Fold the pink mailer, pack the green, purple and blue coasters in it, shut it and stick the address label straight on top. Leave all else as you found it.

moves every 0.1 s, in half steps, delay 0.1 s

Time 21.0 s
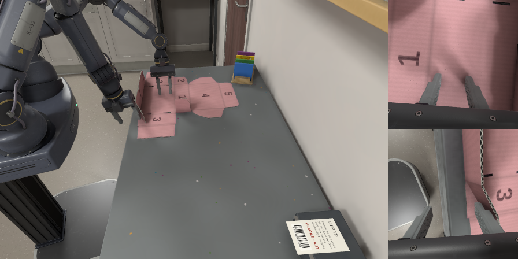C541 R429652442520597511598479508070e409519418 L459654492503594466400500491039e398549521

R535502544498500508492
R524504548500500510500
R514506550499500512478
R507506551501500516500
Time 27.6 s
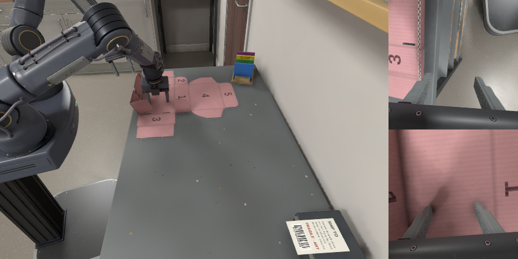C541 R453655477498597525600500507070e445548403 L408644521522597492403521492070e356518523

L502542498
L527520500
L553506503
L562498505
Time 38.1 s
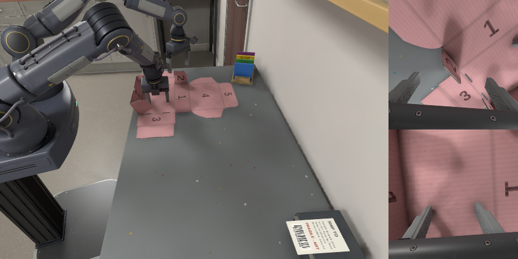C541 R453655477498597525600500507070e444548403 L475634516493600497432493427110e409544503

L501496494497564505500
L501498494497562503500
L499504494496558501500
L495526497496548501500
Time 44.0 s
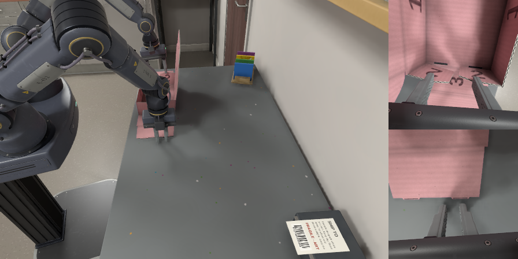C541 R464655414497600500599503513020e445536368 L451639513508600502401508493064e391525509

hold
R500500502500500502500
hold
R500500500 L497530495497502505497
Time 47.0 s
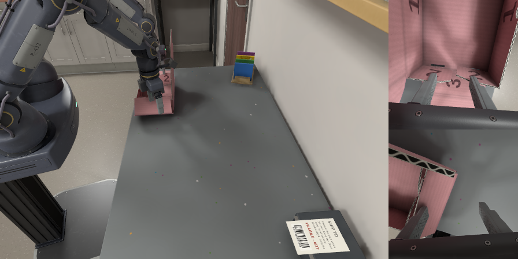C541 R458633438502600501549500413084e431520387 L450639513505600500400505494054e391526510

R477526579521554507494 L495518497500498500500
R482540553522536505500 L495514497
R490538527520518504476 L495512497
R495526513513506499500 L495510497
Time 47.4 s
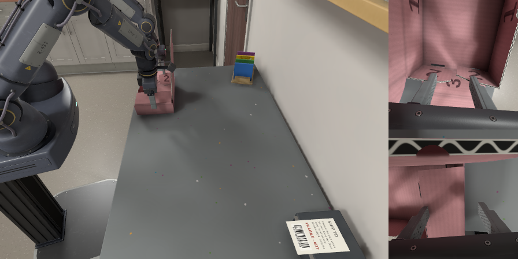C541 R454638454499599517509517402074e431523394 L450639513505600501400505493054e391526509

R497512514506502493479
R495504522497500485500
R497506524488500481491
R501514513474502478500
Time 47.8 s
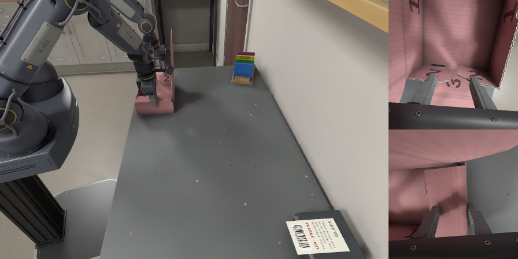C541 R453640458506598519508518402041e430524398 L450639513505600501400505493054e391525509

R504524499469504475489
R508532490478504471500
R508534490491502467490
R506532489499500465500
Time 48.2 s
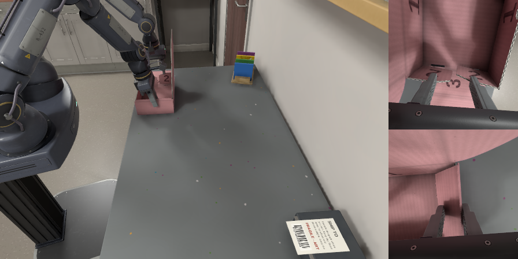C541 R455645458525597502507500400023e417524416 L449639513505600501400505493054e391525509

R504528489501498465490
R507530487500498469500
R508534491502500474492
R506530491499500484500
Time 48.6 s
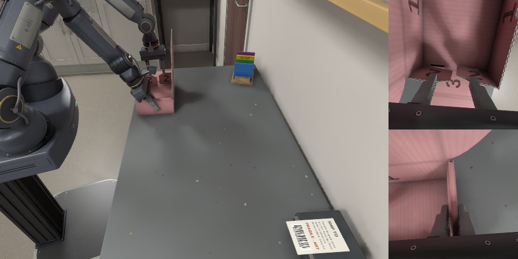C541 R456649457547588504507500400012e396528434 L449639513505600501400505493054e391526509

R504524493
hold
hold
R501510494500500500497
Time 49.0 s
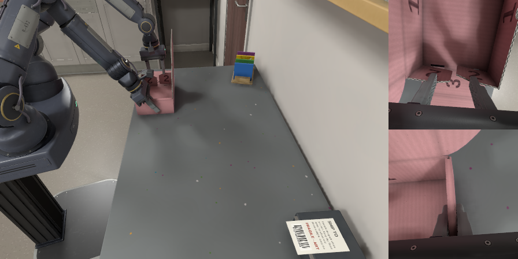C541 R456651457552585504507500400009e387534441 L449639513505600501400505493054e391526509

hold
hold
hold
hold
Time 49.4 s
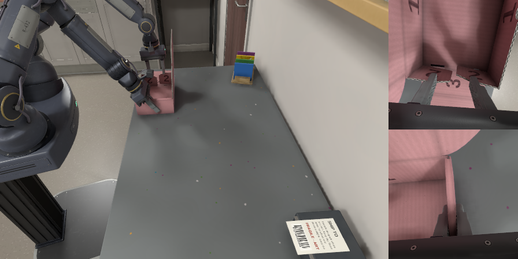C541 R456651456552585504507500400009e387534441 L449639513505600500400505493054e391526509

R501512494
R501516494
R501522494
R501528494
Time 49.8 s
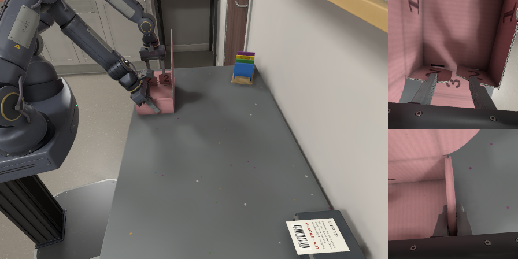C541 R456651456552585503506500400009e387534441 L449639513505600500400505493054e391526509

R501530494
R501534494500498502500
R501536494
R501538494500498500504
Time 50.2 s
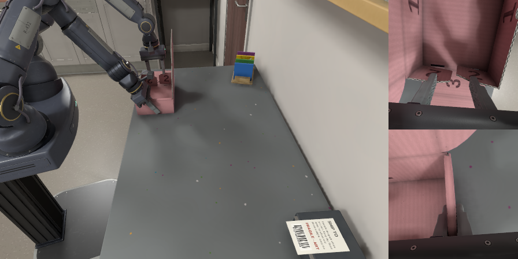C541 R456653456552586503506500400009e388536442 L449639513505600501400505493054e391526509

R501538494
L496508499
L496496499
L498484502500500500466
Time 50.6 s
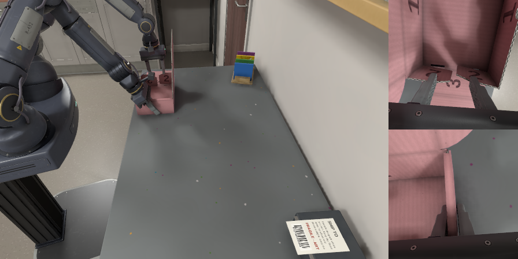C541 R456654457549587504507501400013e390535441 L449639513505600501400505493054e391526509

L499482516500502502500
L502488537499504506500
L506504569498506508500
R506532493499500494494 L506518597500506508500
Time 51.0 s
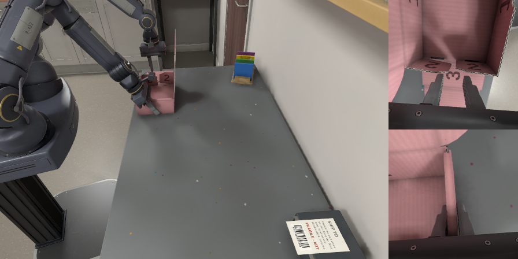C541 R456654457549587504507501400013e391535440 L449637518502600500400502495025e389526511

R506530493 L505532618501506506500
R506528493 L507542620501504504500
L509548610500504502500
R506528493 L510548598500502502500
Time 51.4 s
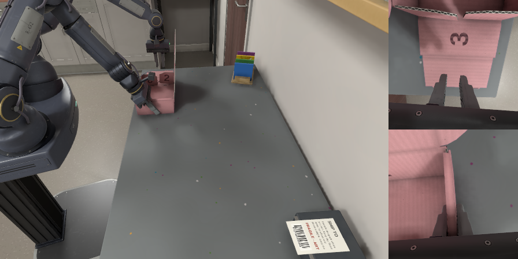C541 R456654457549587504507501400010e391535440 L450644542498600500400498498020e391537520

L514546568502502502500
L517540534
L514530511
L510518502
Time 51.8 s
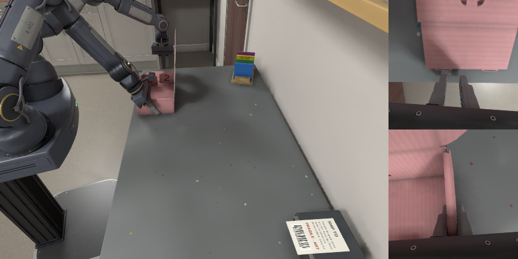C541 R456654457549587504507501400010e391535440 L453653555496600499400496500020e395552526

L507508497
hold
hold
hold
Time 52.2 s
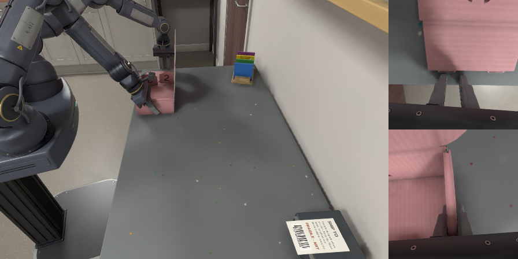C541 R456654457549587504507501400010e391535440 L454655555497600500400497500020e396555526

hold
R506528493497498493503
R506530493
R506532493
R506534493
R506536493
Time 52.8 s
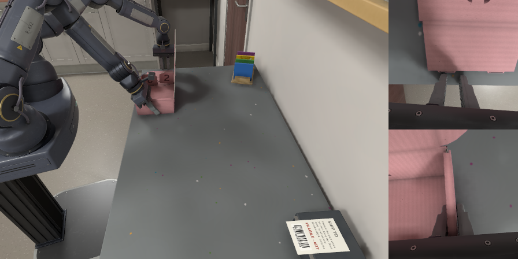C541 R456654456549587504507501400012e391535440 L454655555497600500400497500020e396555526

hold
R506538493
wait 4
R508536491500498490500
R510534492499498484500
R512532492498500481500
R512530490498500481500
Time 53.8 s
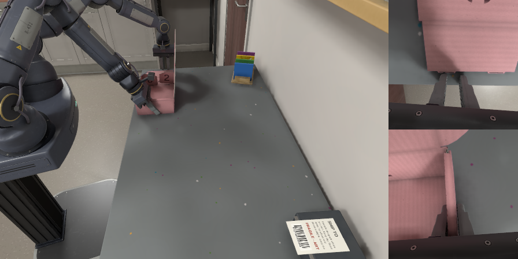C541 R456654457551586505507501400013e389536442 L454655555497600500400497500020e396555526

R510532492499500484500
hold
hold
R508536490
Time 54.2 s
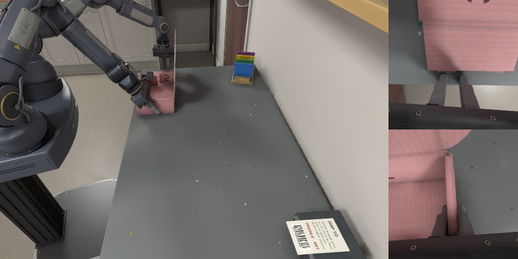C541 R456653457554584505507502400013e385538443 L454655555497600500400497500020e396555526

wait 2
R506528493498500491494
R503518495499500494500
R502510498499500496500
R502504500499500496500
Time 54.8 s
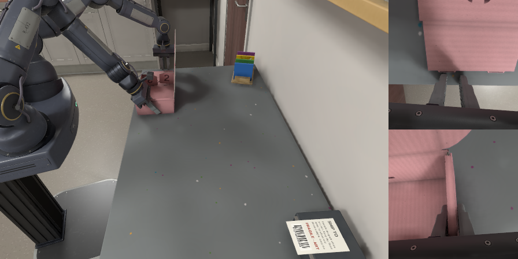C541 R456653457552585506508502400013e386537443 L454655555497600500400497500020e396555526

R502502502
hold
R502502500503500497497
R502502498503500497497
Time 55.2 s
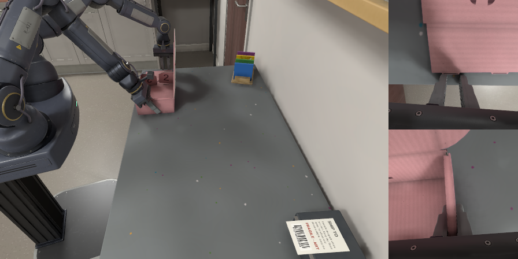C541 R456653457552585505508501400009e386536442 L454655555497600500400497500020e396554526

R500502498503502497497
R500502498501502496497
R500502498501500496500
hold
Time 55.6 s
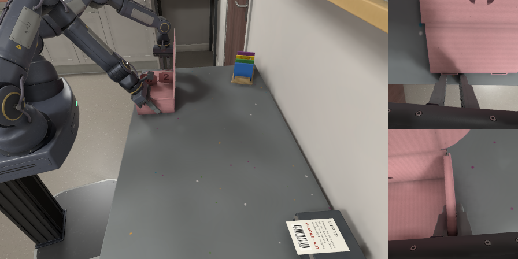C541 R456653457552585505508502400009e386536442 L454655555497600500400497500020e396554526

R503508497501500494500
R503514495500502492500
R506522493500502492500
R506528491500502490500
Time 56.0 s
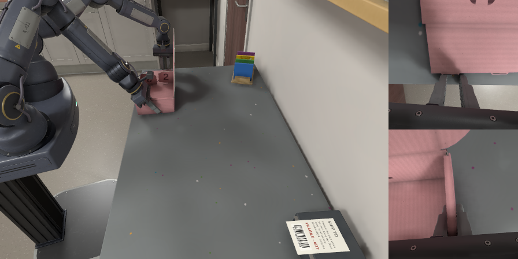C541 R456653457553585506508502400009e385537443 L454655555497600500400497500020e396554526

R506532489499500487507
R507536487
R507538487497502485500
R507540487
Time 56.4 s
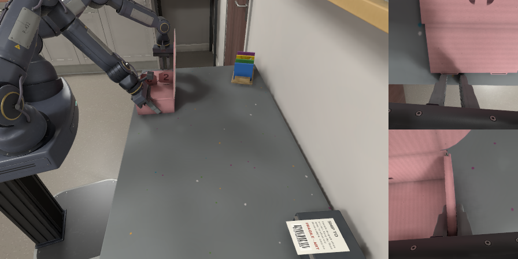C541 R457653457553584506508502400009e385537443 L454655555497600500400497500020e396555526

hold
R505540487
hold
hold
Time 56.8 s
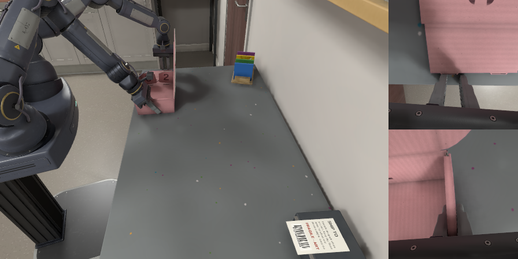C541 R457653457554584505508501400009e385538444 L454655555497600500400497500020e396555526

hold
hold
hold
R505540485497502487510
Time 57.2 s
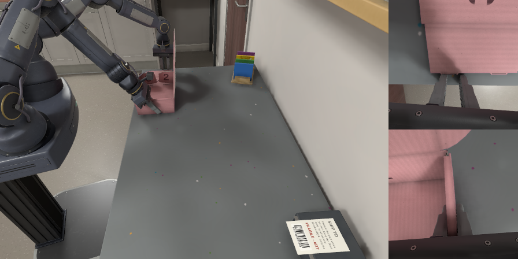C541 R457653457554584506508501400009e385538444 L454655555497600500400497500020e396555526

R505540485497502487504
hold
hold
hold
R507542487
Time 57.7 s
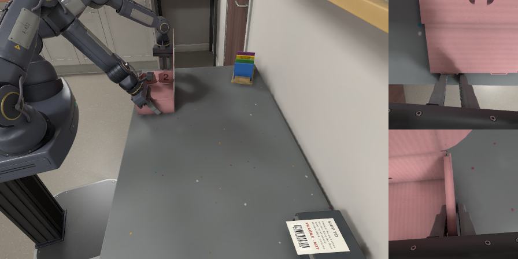C541 R457653457554584505508501400013e385538444 L454655555497600500400497500020e396555526

hold
hold
R504532491498502489494 L494504499
R504524493500500492500 L486508497
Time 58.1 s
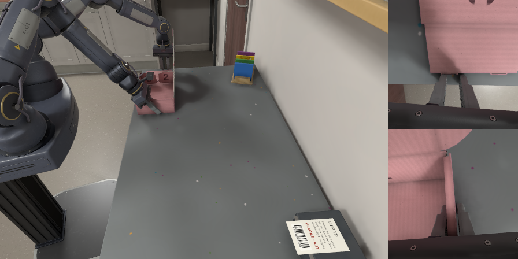C541 R457653457554584505508501400010e385538444 L454655555497600500400497500020e396555526

R504522493 L488504491500498500500
L493502486500498498500
R506522493498502489497 L495498485500498482500
L497494485501496467500
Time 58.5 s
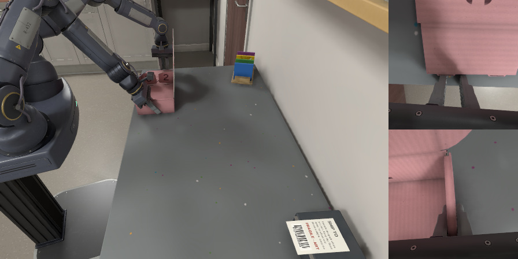C541 R457653457553585506508501400009e386537443 L452656555499600501400499498021e395553526

L496492483498480471500
L496494483494466480500
L496488483491464486500
L494472480490466488513
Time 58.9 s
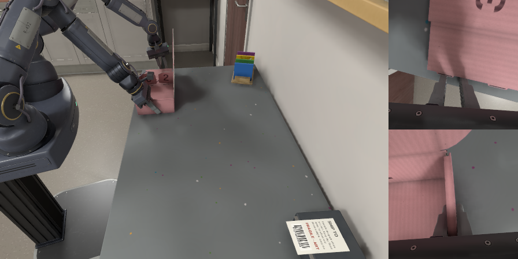C541 R457653457553585505508501400009e386537443 L451654554518598503404519481021e388545528

L494450470489454496500
L493438458485440505533
L495448440481426512500
L494466425482420519530
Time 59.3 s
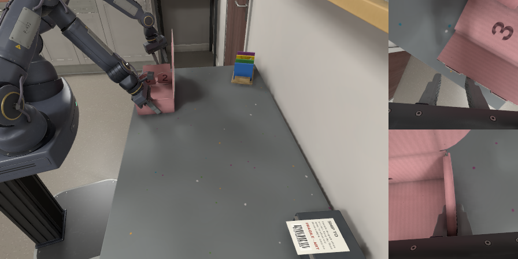C541 R457653457553585506510501400009e386537443 L451643550520598504418519446047e385535524

L498462426485420521500
R504522491 L497444428489422522518
L493450419488424518500
L489470408485426513500
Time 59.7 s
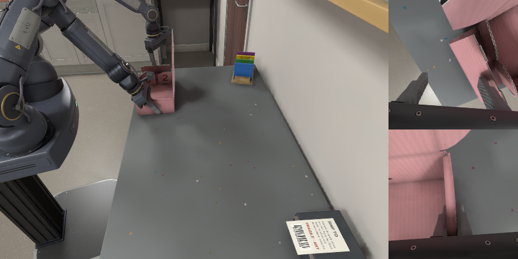C541 R457653457553585506509501400009e385537443 L450634535504600500459502409084e391527511

L487500407479432510500
L488524414476444505494
L492540441477464503500
L495540468481482502476
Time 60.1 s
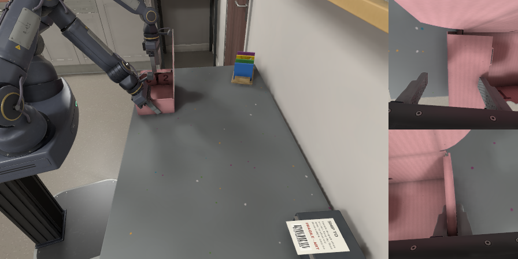C541 R457653457553585505508501400009e386537443 L448634518501599489499489401084e393524505

L499528484488494497500
L501512484498498491464
L501504476507500485500
L502504472516500483485
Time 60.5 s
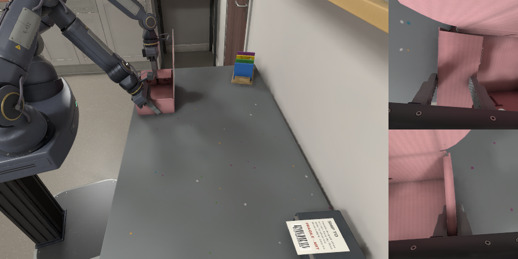C541 R457653457553585505508501400009e386537443 L447640513505598480507480402047e393527508

L503512484527498481500
L506522501535496481490
L509530508526496475500
L509534504511500470490
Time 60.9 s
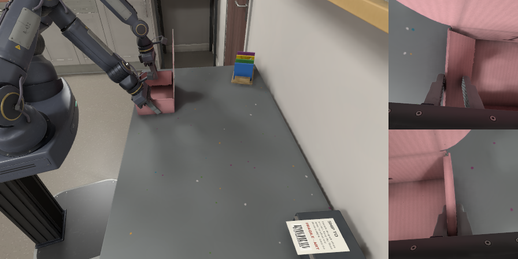C541 R457653457553585505508501400009e386537443 L448643511520598500508499400030e393521500

L507532508503500468500
L505528505503500468490
L505528507502500470489
L505528503502502472492
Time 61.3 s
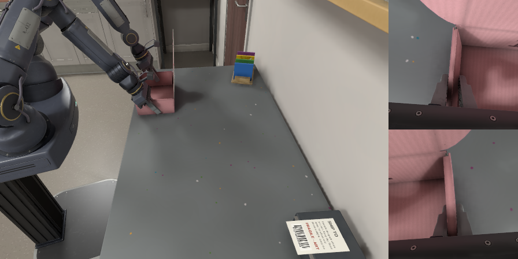C541 R457653457553585505508501400009e386537443 L450647513543590504508501400015e392523505

L505524503501500476493
L506518501500500482500
L504514499500500490500
hold
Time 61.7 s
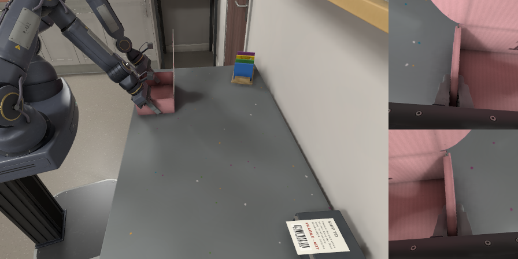C541 R457653457553585505508501400009e386537443 L450649514557582505508500400009e388529516

L504512499500500502497
L504512499500500502497
hold
hold
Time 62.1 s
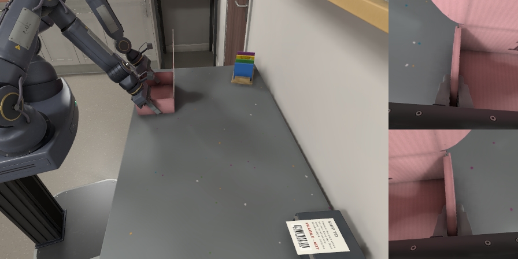C541 R457653457553585505508501400009e386537443 L450649514558582505508500400009e388529517

L504514499
L504518501
L504522501
L504528501
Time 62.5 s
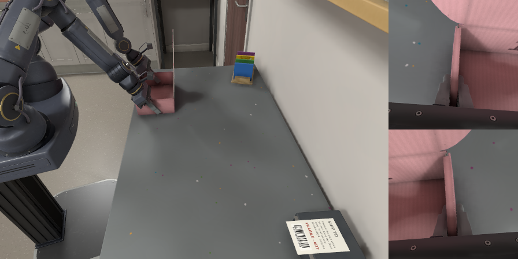C541 R457653457553585505508501400009e386537443 L450650514558581505508500400009e388529517

L502534500500500502507
L502538500
L500540500
L502540500
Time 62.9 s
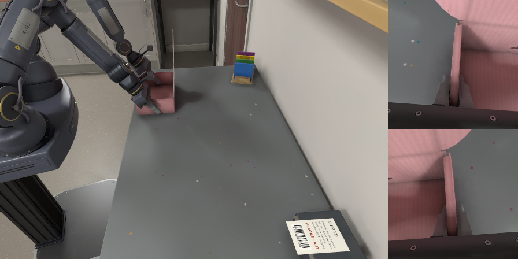C541 R457653457553585505508501400009e386537443 L450652514557582505508500400010e389531518

L504538501501500496510
L504540499501500496503
hold
L506538499
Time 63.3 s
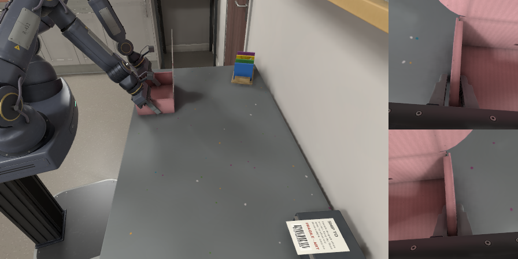C541 R457653457553585505508501400009e386537443 L450653514554584505508501400020e391531516

hold
hold
hold
hold
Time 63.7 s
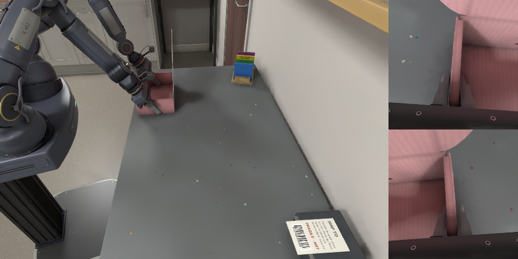C541 R457653457553585505508501400009e386537443 L450653514553584505508501400013e391531516

hold
hold
R502518498499500496535 L506528501501500494531
R500512498500500498500 L504520501500500498500
R502506500500500498500 L502510498500500498500
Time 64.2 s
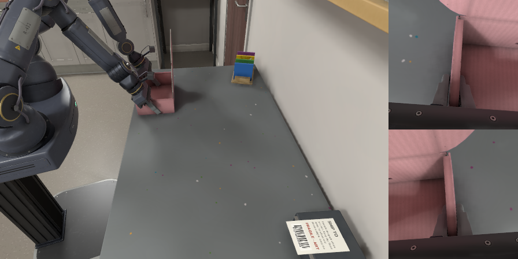C541 R457653457552585504508501400009e387537442 L449654514551586505508501400013e391531515

R502498500 L504498499
R498482500 L502484498
R493460496e485470486 L496468499
R485426495e488436461 L486440497
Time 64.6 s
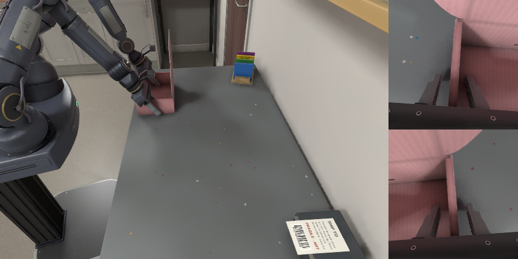C541 R457651457552585504508501400044e387535441 L450652514552585505508500400044e390529514

R478402489e489414436 L478416495501500496490
R476404468500498500500 L468406495
R482416443500498502500 L456408497
R486442411499496504500 L442424496
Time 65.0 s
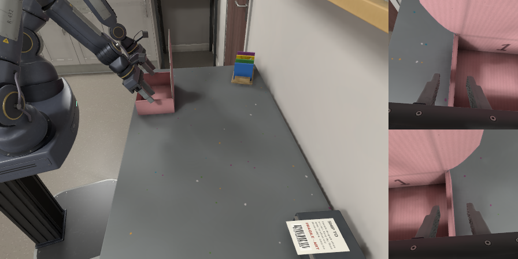C541 R452632453552585505509501400044e384519429 L444634513554584505509501400040e379517510

R490464385499494506500 L433444496500500502500
R492474374499492506500 L442466496
R492476367499492506500 L460482497
R492478367497494505500 L480494496
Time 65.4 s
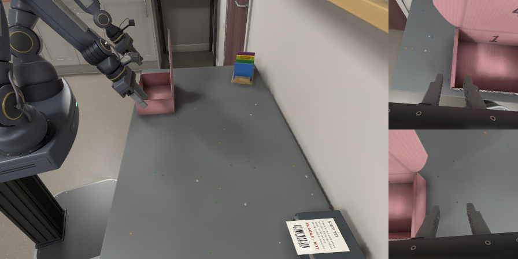C541 R450624429549587507513501401044e384506412 L432623513553585505509500400034e361507506

R492478365497494505500 L492498498500498500500
R491478369499494506500
R491478369498494508500e520470332
R491478373497494505500e510486302
